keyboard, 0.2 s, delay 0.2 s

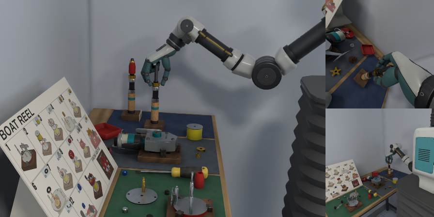R -8 355 1406, 0 100 1, -99 0 -12, 29, tips 15 25 124, 24 69 125, 6 69 125, -10 41 61, -22 39 56. Base. Camera 1334, 1 31 95, 100 -4 0

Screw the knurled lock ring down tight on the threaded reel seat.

> q14 x9
